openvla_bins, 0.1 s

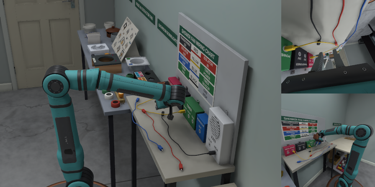R 106 71 1901, -28 28 92, -93 16 -33, 32. Camera 1019, 0 -89 -46

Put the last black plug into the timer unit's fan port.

129 128 131 128 131 130 73
